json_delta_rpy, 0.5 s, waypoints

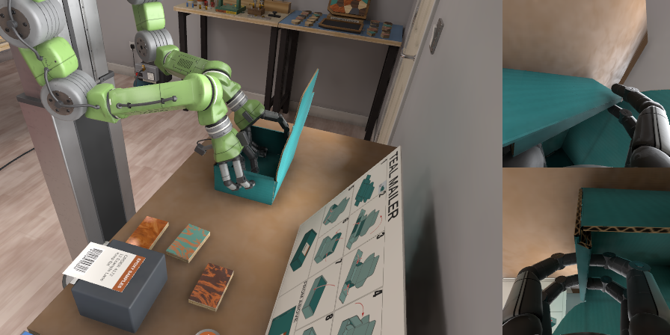R 501 -116 44, 49 3 -87, -7 100 0, 4, tips 19 -13 132, 18 7 128, -18 5 126, -18 -15 134. L 507 95 46, 73 7 -68, 62 37 69, 68, tips 17 45 146, 18 -39 143, -18 -43 144, -18 43 144. Base. Camera 709 -792 593, -24 78 -58, 94 33 6

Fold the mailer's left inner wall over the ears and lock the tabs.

{"right": {"position": {"x": 1.1, "y": -2.0, "z": -1.0}, "rotation": {"roll": 0.0, "pitch": 0.1, "yaw": 0.9}, "grip": 0.00, "thumb": {"thumb_x": 0.5, "thumb_y": 15.9, "thumb_z": -8.2}, "index": {"index_x": -2.0, "index_y": -25.0, "index_z": -25.0}, "middle": {"middle_x": -1.0, "middle_y": -24.8, "middle_z": -28.3}, "ring": {"ring_x": -2.0, "ring_y": 28.7, "ring_z": -16.0}}, "left": {"position": {"x": 5.1, "y": -2.4, "z": 12.0}, "rotation": {"roll": 9.4, "pitch": -0.8, "yaw": -8.5}, "grip": 0.67, "thumb": {"thumb_x": 1.0, "thumb_y": 4.0, "thumb_z": 1.0}, "index": {"index_x": 0.0, "index_y": -12.7, "index_z": 6.9}, "middle": {"middle_x": 0.0, "middle_y": -5.6, "middle_z": 2.5}, "ring": {"ring_x": 0.0, "ring_y": 5.8, "ring_z": 2.5}}, "base": {"forward": 0.0, "left": 0.1, "turn_left": 0.0}}
